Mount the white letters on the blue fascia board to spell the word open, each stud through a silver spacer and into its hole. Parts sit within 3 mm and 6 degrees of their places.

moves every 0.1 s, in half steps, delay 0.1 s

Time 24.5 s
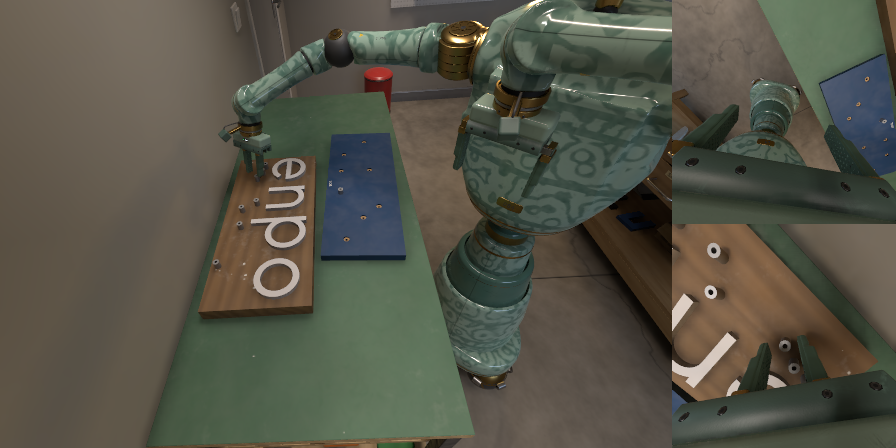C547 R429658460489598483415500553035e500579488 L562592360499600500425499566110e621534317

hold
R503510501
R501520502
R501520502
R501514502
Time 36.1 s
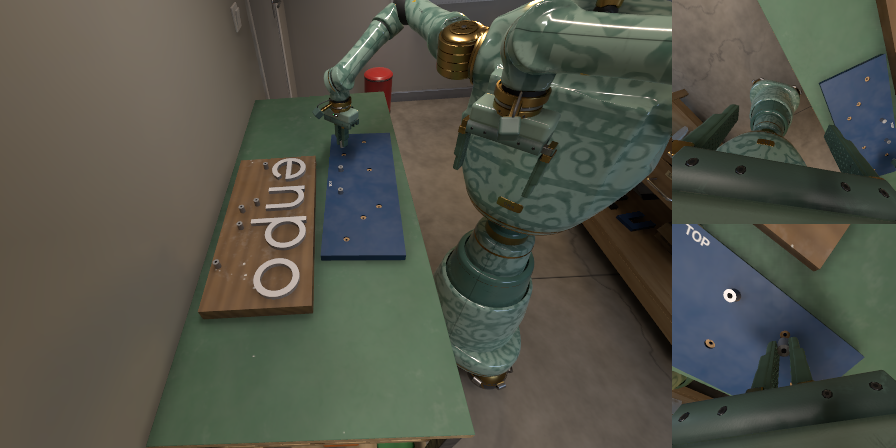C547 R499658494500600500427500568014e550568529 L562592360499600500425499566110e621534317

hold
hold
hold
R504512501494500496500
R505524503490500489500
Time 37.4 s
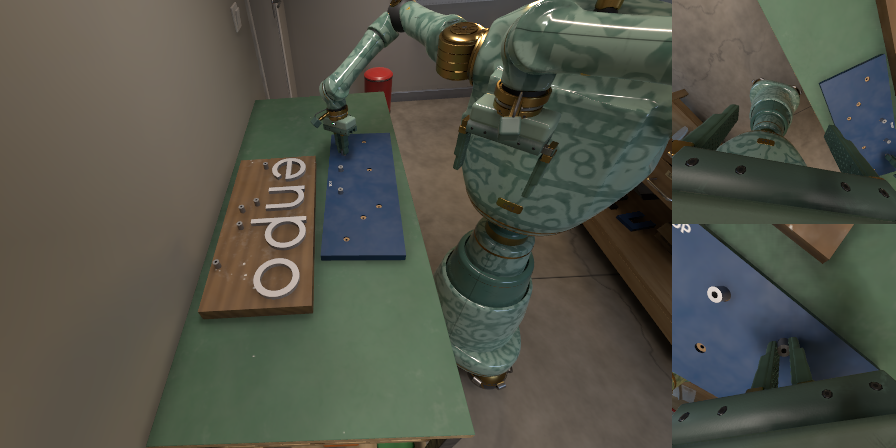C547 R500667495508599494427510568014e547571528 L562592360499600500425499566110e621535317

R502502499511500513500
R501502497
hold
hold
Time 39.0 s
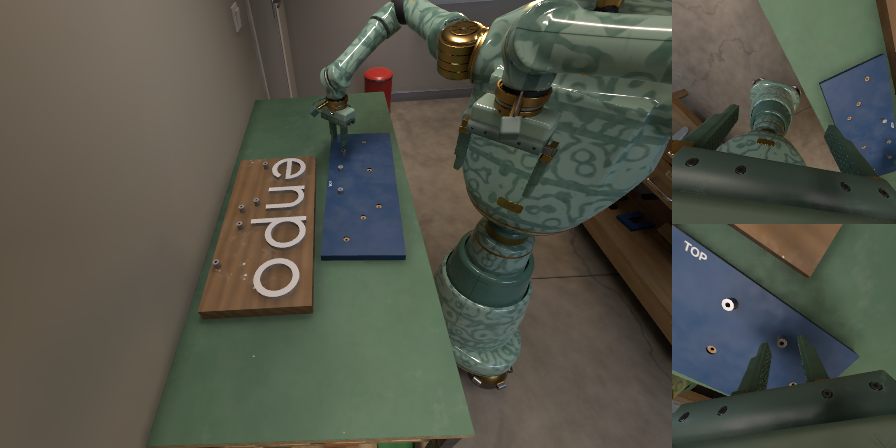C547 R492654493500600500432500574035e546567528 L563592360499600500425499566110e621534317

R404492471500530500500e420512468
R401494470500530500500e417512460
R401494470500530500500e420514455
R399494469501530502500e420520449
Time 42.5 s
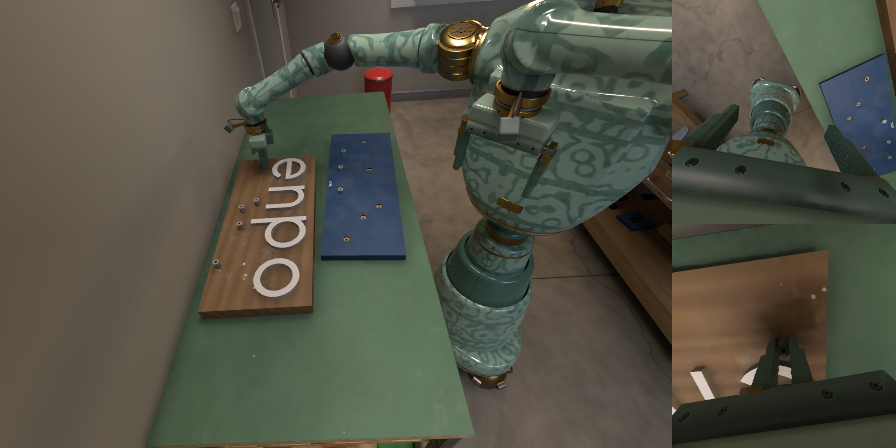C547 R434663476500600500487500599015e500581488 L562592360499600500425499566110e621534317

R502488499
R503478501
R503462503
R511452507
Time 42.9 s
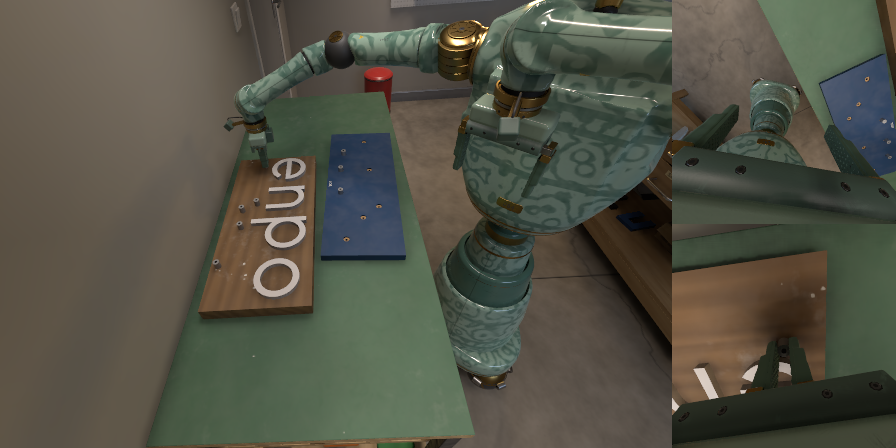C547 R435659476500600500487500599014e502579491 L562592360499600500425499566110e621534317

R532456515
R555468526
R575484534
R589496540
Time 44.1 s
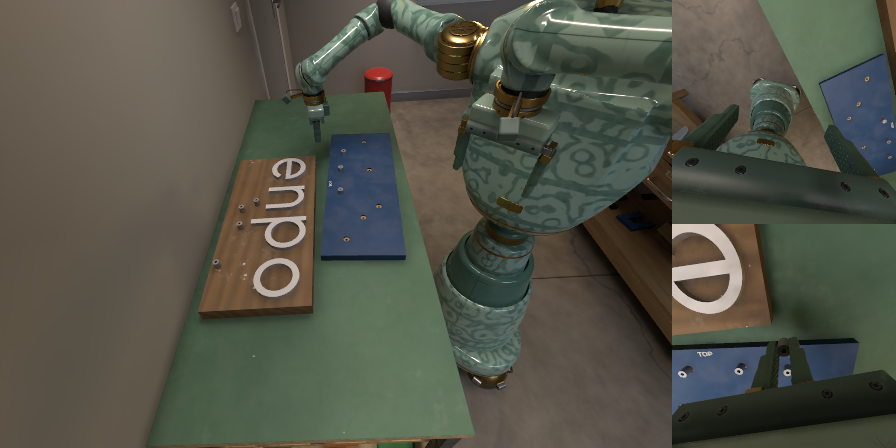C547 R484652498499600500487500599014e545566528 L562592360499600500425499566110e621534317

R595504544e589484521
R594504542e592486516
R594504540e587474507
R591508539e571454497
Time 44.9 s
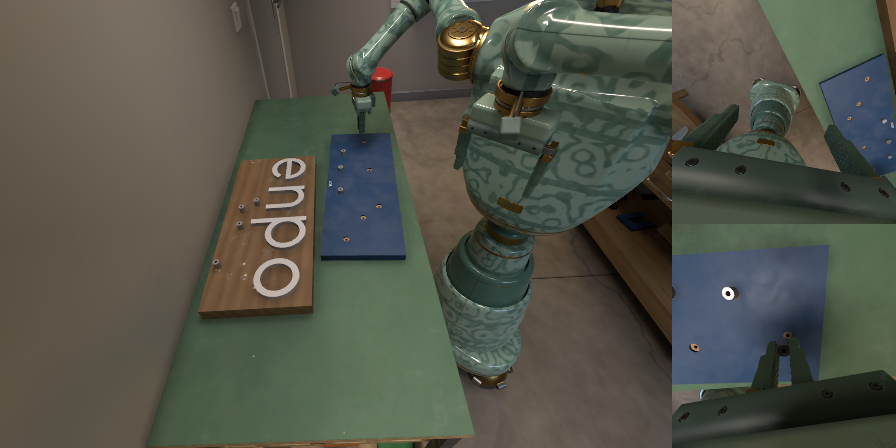C547 R518657513500600500487500599014e570556530 L562592360499600500425499566110e621535317

hold
R500502500
hold
hold
R502512499493500498500e492500501
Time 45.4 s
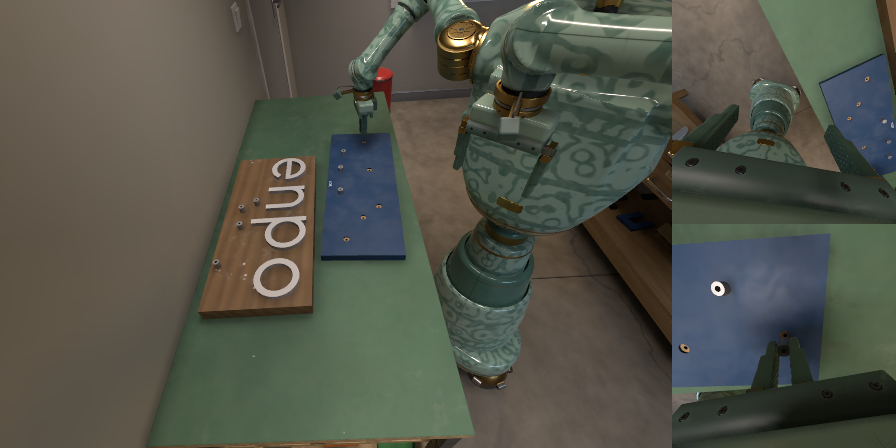C547 R518659513500600500487500599014e569556530 L562592360499600500425499566110e621534317

R504524499485500499500e487504500
R504526501482500497500e490508501
R503522501487500498500e490510501
R500518500494500500500e485506501
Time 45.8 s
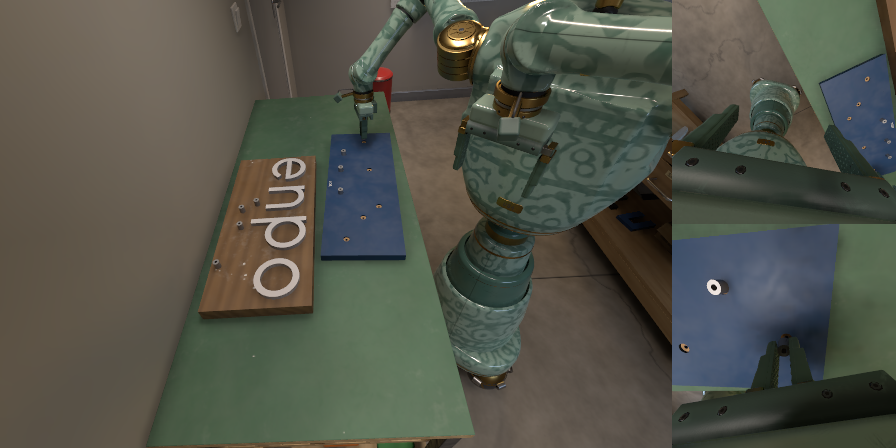C547 R519663513502599490487510599014e566557530 L562592360499600500425499566110e621535317

R500514500e483500499
R499508503e487494498
R500504506502500499500e482488496
R500506506515500501500e458470487
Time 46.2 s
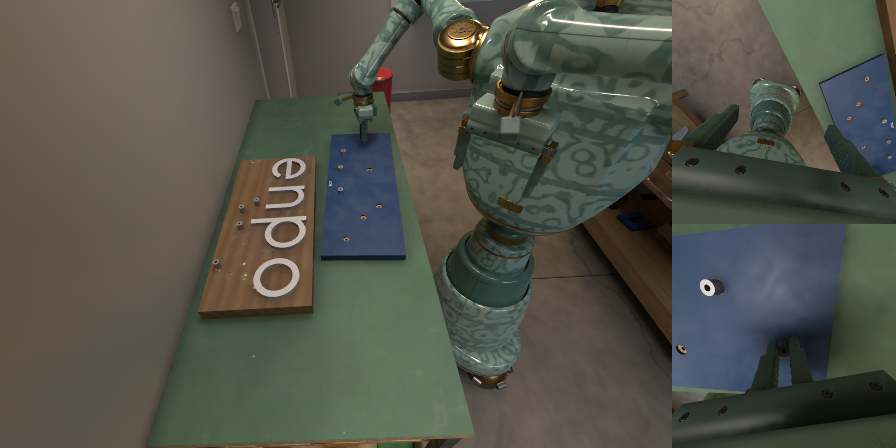C547 R519665513501599488487512598014e563556530 L563592360499600500425499566110e621534317

R501506504524502502500
R501510502517500501500
R502510499
R500510500
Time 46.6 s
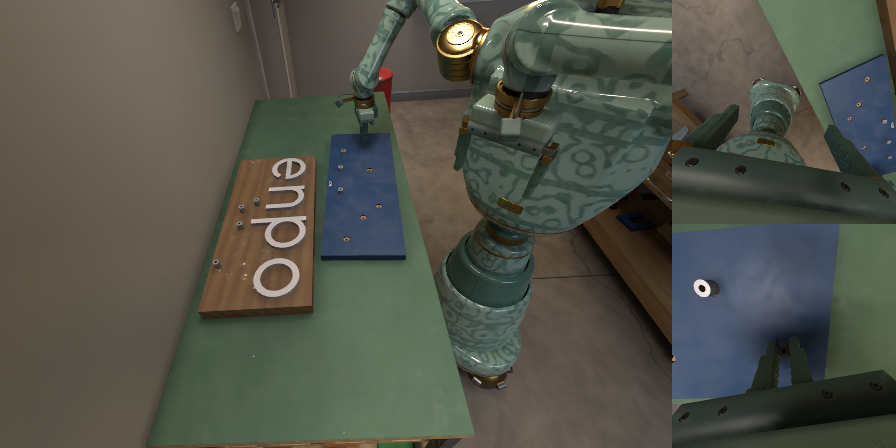C547 R519666513500600500487500599014e556551527 L562592360499600501425499566110e621535317

hold
hold
R500496500
R498480501
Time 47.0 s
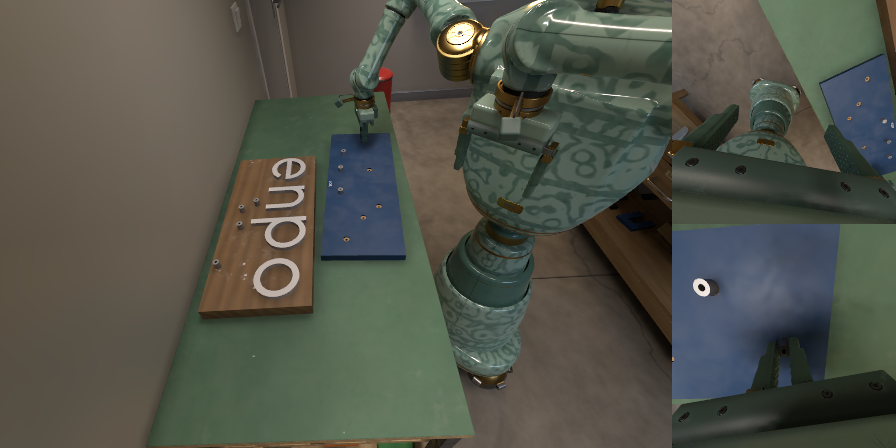C547 R519666513500600500487500599014e556551527 L562592360499600500425499566110e621535317

R496464501
R497462499
R499474498
hold
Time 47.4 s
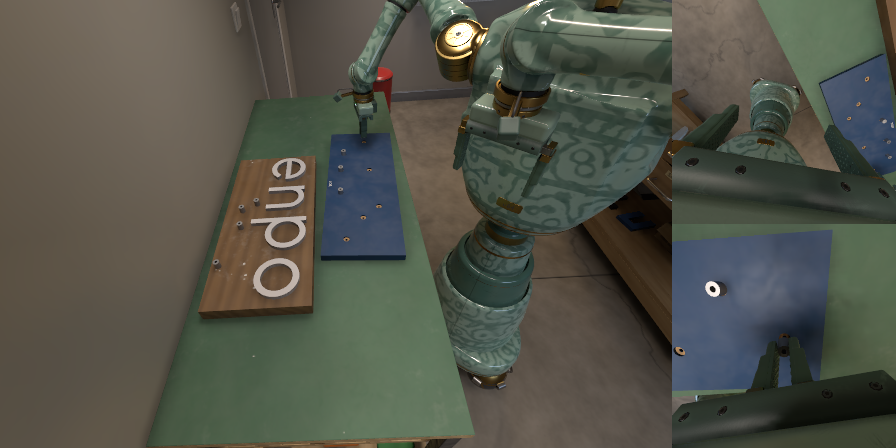C547 R518659513500600500487500599014e558546526 L562592360499600500425499566110e621535317

hold
hold
R503512503511502496500
R506524504520502491500
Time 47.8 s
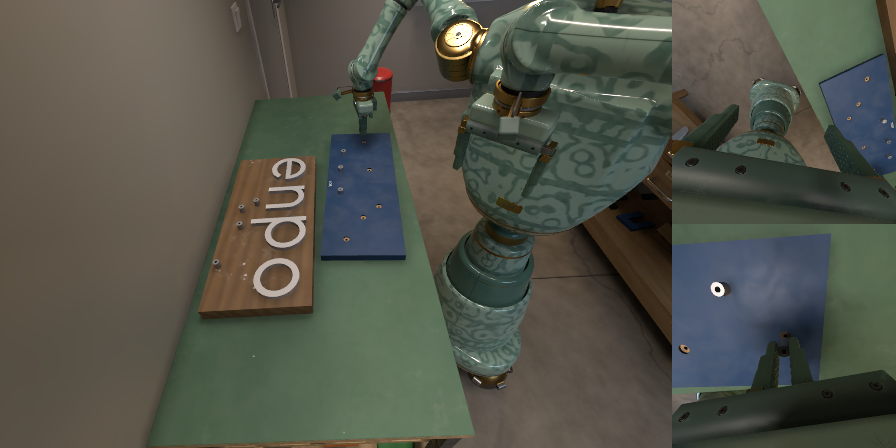C547 R518659513501600500487500599014e556546526 L562592360499600500425499566110e621535317

R503528501520500491500
R503524501516500497500
R503518501
R502512499
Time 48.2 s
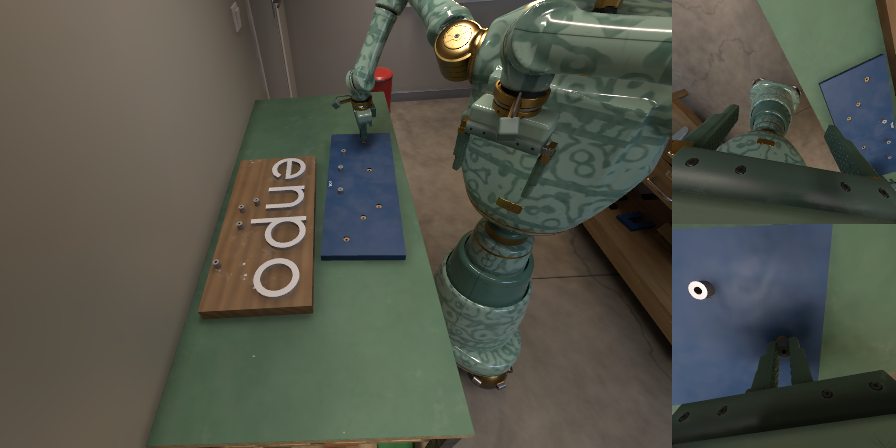C547 R518665513505599514488487598014e547548524 L562592360499600500425499566110e621535317

R501508497
R503504495497500499500
R503504495486500496500
R500506500475500496500
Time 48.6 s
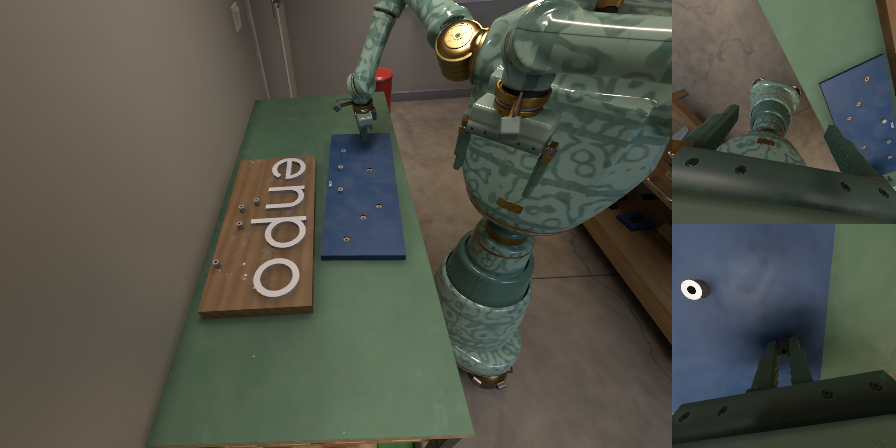C547 R519666513506599512487488599014e547549524 L562592360499600500425499566110e621535317

R497504503481500500500
R499504503
hold
hold
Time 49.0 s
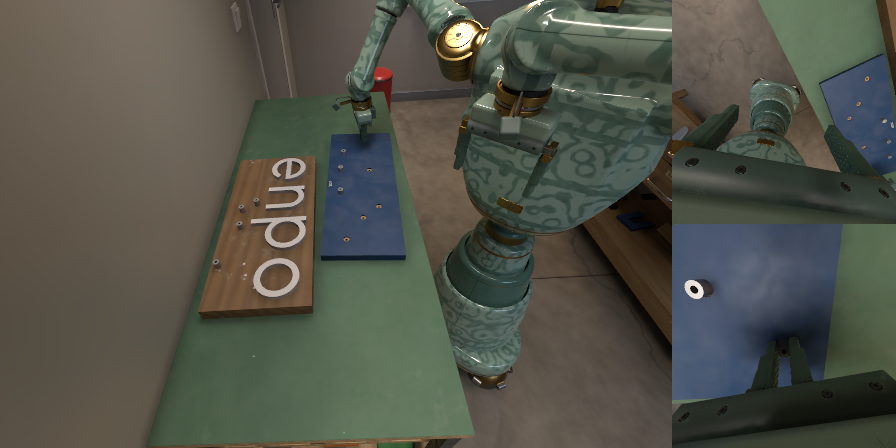C547 R519666513506600502488499599014e548549525 L563592360499600500425499566110e621535317

hold
hold
R500504500500500500518
hold
hold
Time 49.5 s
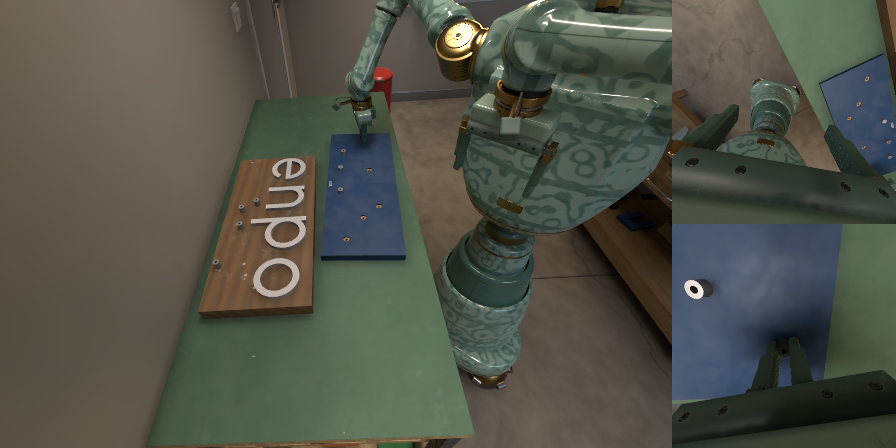C547 R519667513507600502488499599030e548550525 L562592360499600500425499566110e621535317

hold
R500490500
R500472500
R502444499e535466499
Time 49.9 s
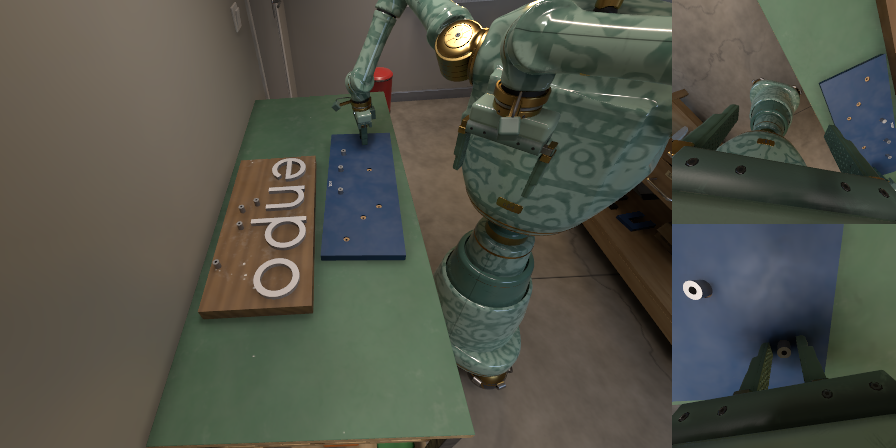C547 R518666513506600502488499599032e549548525 L562592360499600500425499566110e621535317

R503416501e552448493
R503408501500500500503e552444487
R502422499e544454485
R500448500
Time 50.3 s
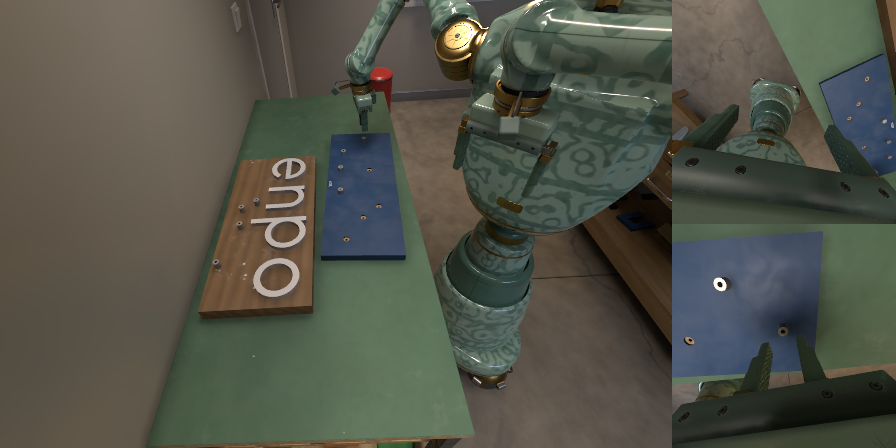C547 R519649513506600502488499599035e560537522 L562592360499600500425499566110e621534317

hold
hold
R500500500
hold
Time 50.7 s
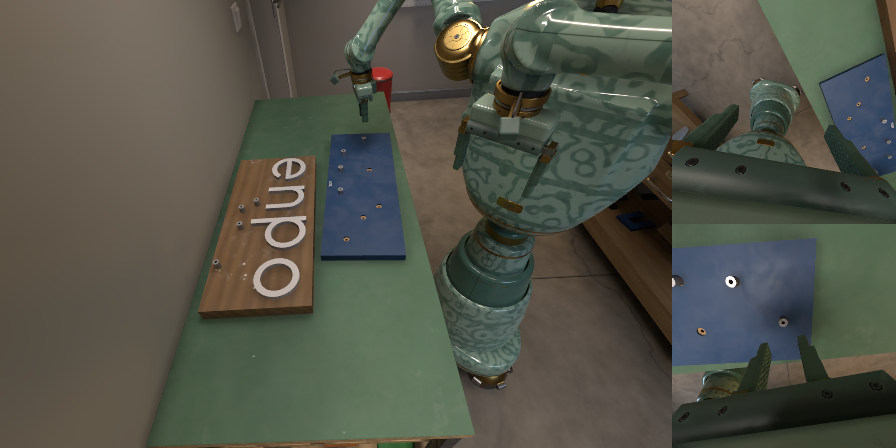C547 R518644513506600502488499599035e561535522 L562592360499600500425499566110e621534317

hold
hold
B501501500
B504504500
B509508500
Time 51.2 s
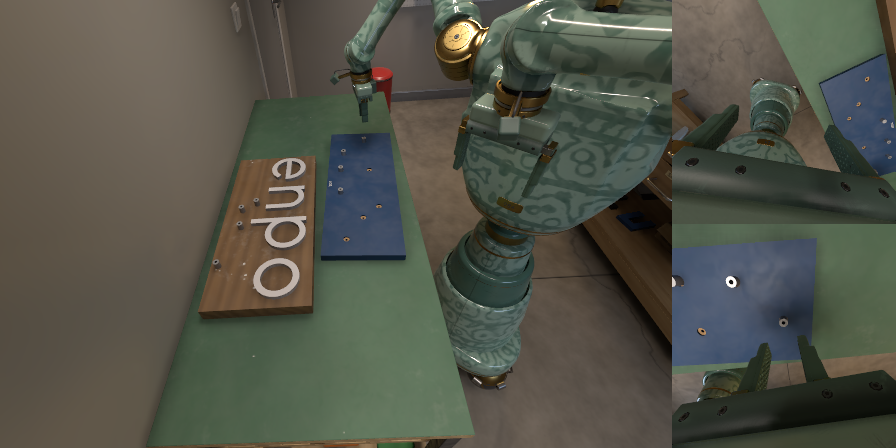C547 R518644513506600502488499599035e562535521 L562592360499600500425499566110e621534316

B514513500
B518517500
B522521501
B526524501
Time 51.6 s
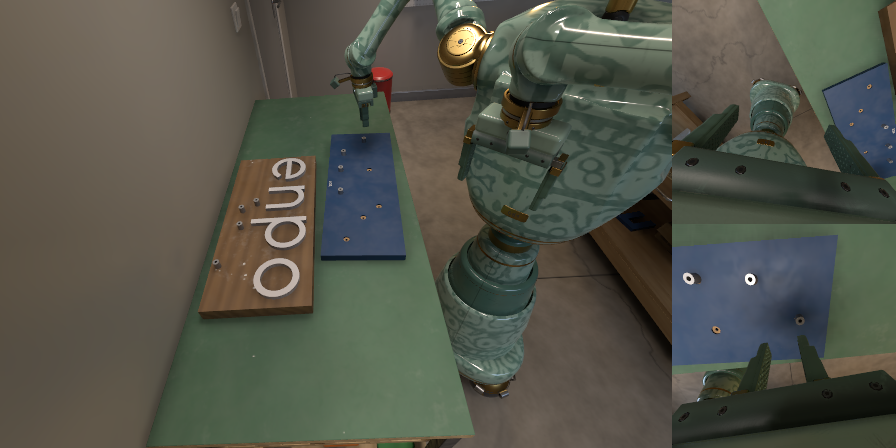C547 R519644502506600502488499599035e562535511 L563592349499600500425499566110e621534306

B529526501
B531528500
B533530500
B534531501
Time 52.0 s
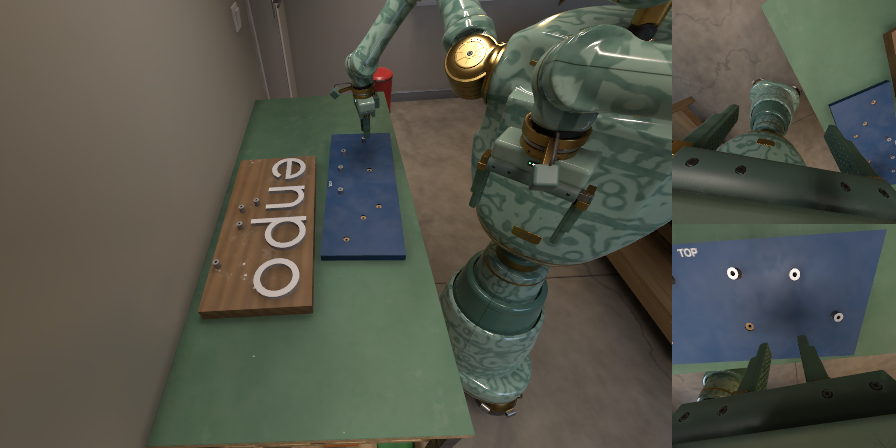C547 R519644484506600502487499599035e562535492 L563592331499600500425499566110e621534288

B534532501
B533531501
B532530500
B531529500
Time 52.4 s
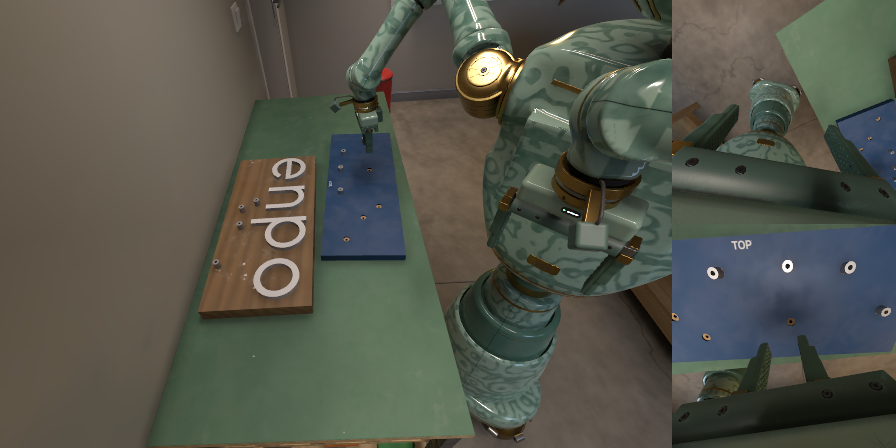C547 R519644463506600502487499599035e562535472 L563592311499600500425499566110e622534268

B529527501
B526523501
B522520500
B518517500
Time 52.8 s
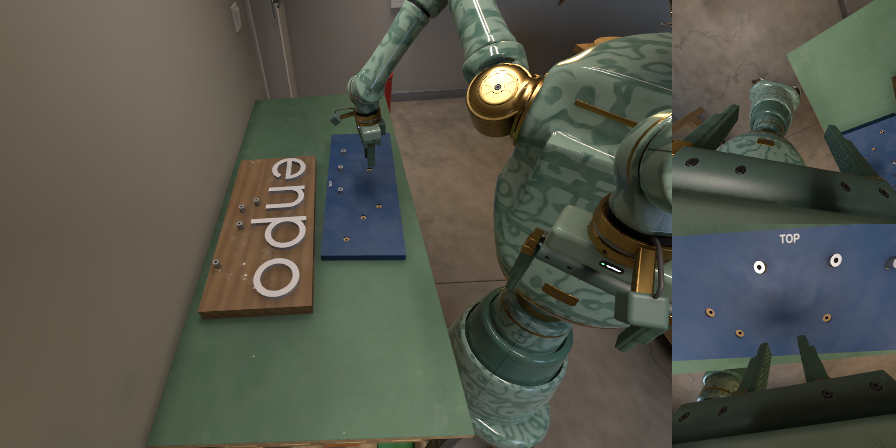C547 R519644447506600502487499599035e562535457 L564592295499600501425499566110e622534253

B514513500
B509508500
R501500502 B504504500
hold
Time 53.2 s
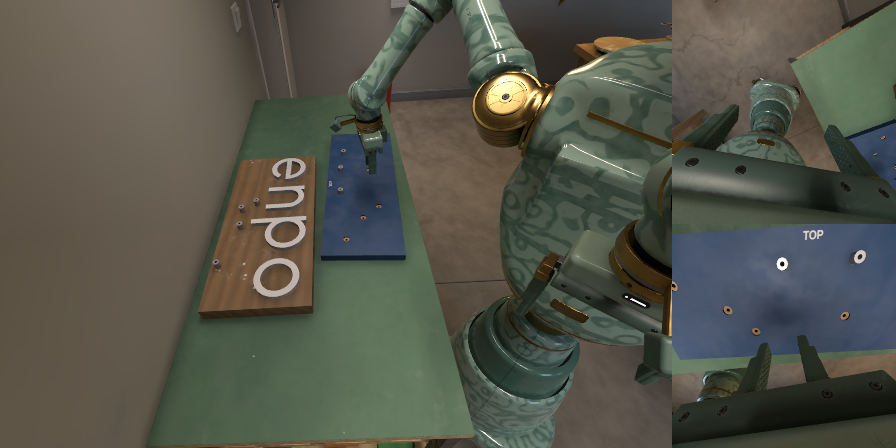C547 R519644442506600502487499599035e562535451 L564592289499600501425499566110e623534247

hold
hold
hold
hold
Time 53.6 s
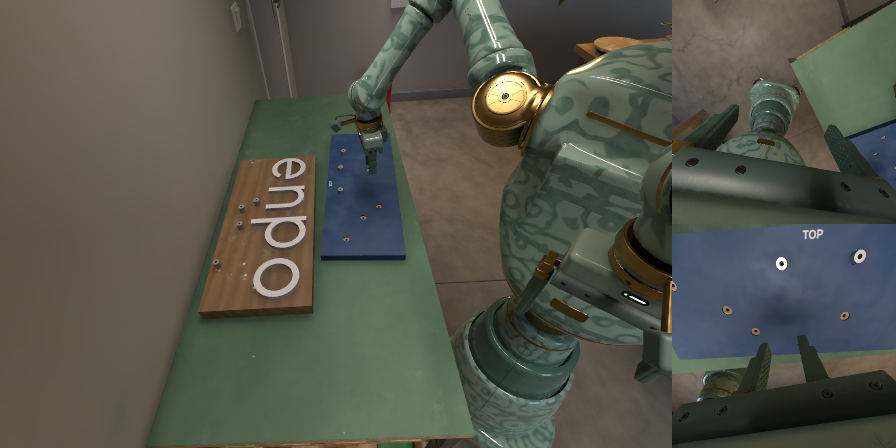C547 R519644442506600502487499599035e562535451 L564592289499600500425499566110e623534247

hold
R489500493
R473500482499500503500
R451502466498500507500
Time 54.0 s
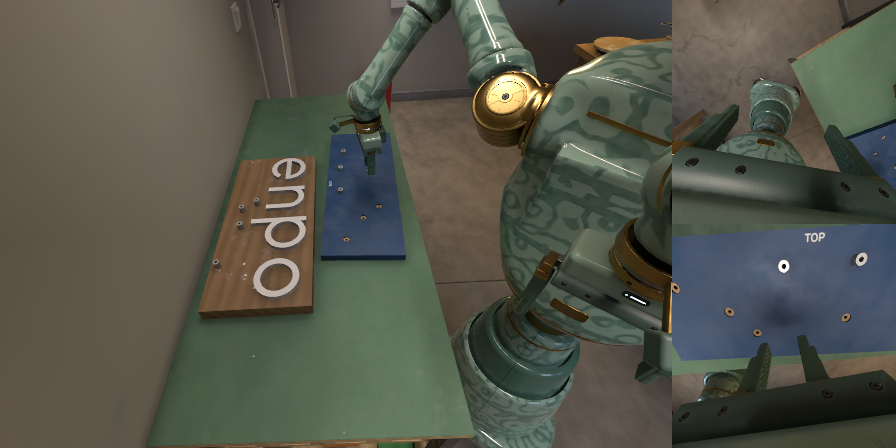C547 R517644440506600502487499599035e560536451 L564592289499600500425499566110e623534247

R429504452499500509500
R418504443499500511500e437522495
R410504439497500511500e439528495
R410502439497500511500e436530490
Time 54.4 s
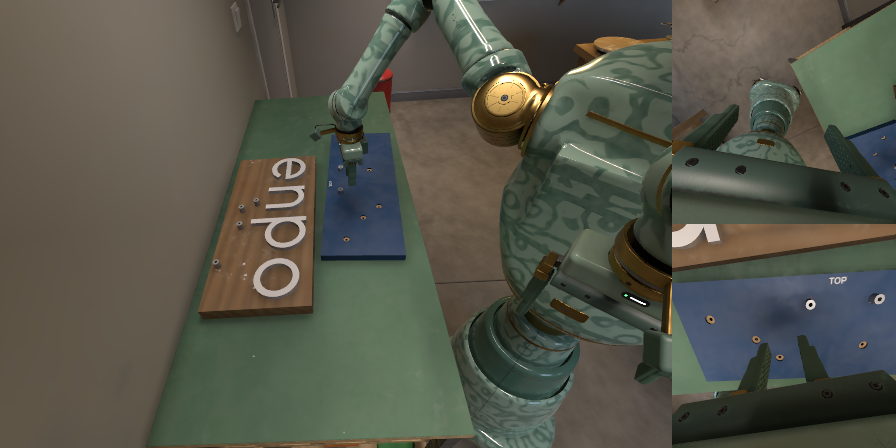C547 R499645429498600500487499599035e547540449 L564592289499600500425499566110e623534247

R410502439498500513500e437530487
R410502439498500513500e438534485
R411504441497500511500e439538482
R410504439497500511500e441542481
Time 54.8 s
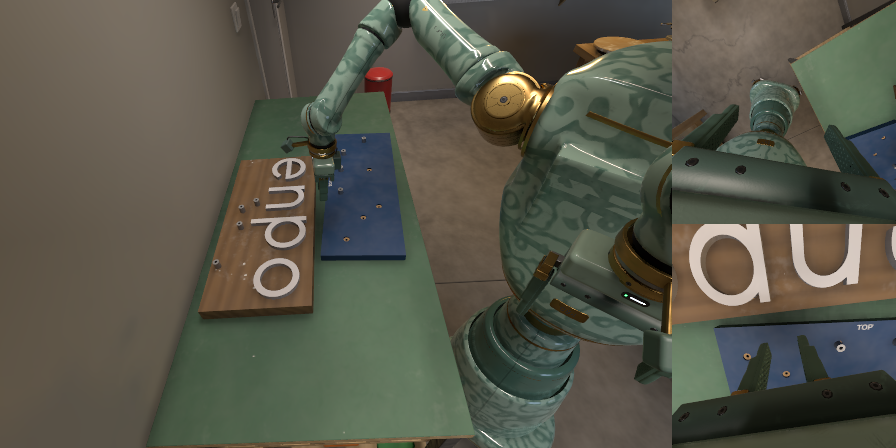C547 R480646416490600499487500599035e533547446 L564592289499600500425499566110e623535247

R410502439498500513500e443546479
R409502439498500513500e443550474
R409502439498500513500e447556473
R409502440500500513500
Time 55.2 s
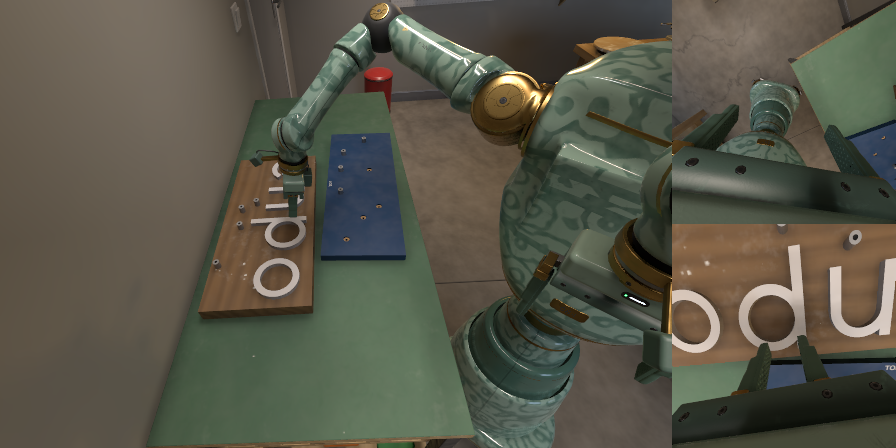C547 R460647402482598498487500599035e521558441 L564592289499600500425499566110e623534247

R409502439500500513500
R409504439498500513500
R410502439498500513500
R410500439498500513500
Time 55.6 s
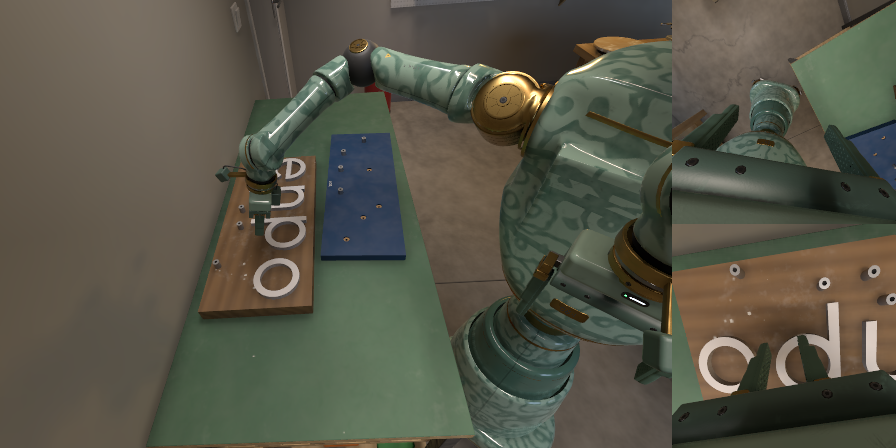C547 R440648389474597497487500599035e510573431 L564592289499600500425499566110e623534247

R409502441498500513500
R410504443500500513500
R414506444500500513500
R433514455500500513500
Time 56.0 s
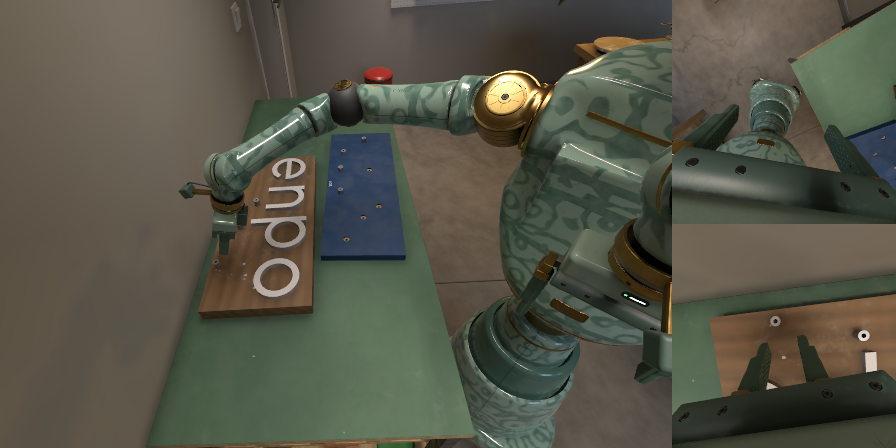C547 R421650376467594495488501599035e501587414 L564592289499600500425499566110e623534247

R452524469
R477524487500498506500
R493518498
R499510504
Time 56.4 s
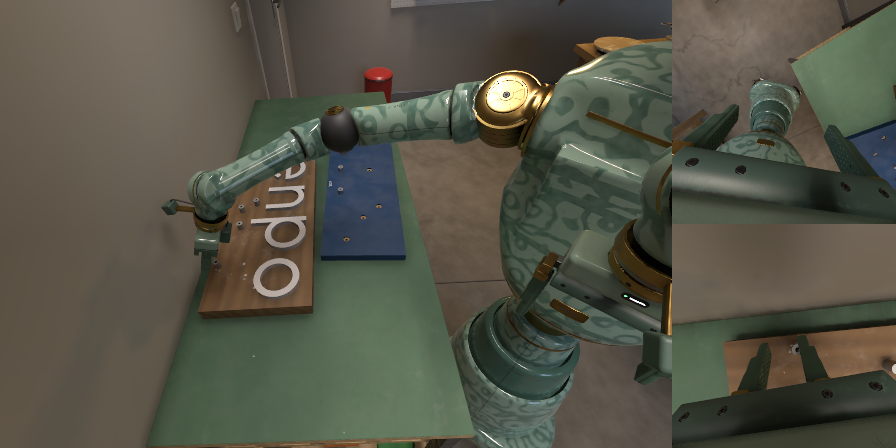C547 R415655372463593495487500599035e499592406 L564592289499600500425499566110e623534247

hold
hold
hold
R505504509
R509508516
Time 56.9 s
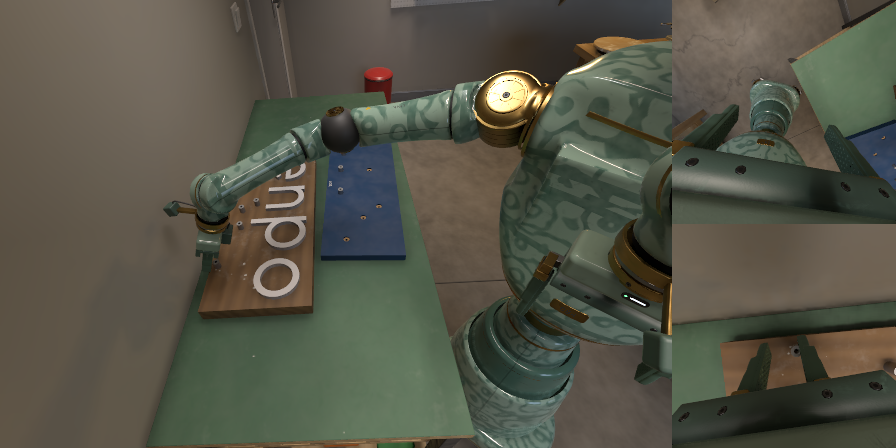C547 R415656372463593495487500599035e499592407 L564592289499600500425499566110e623534247

R510514518500502500500
R507520515
R505520509
R501516502
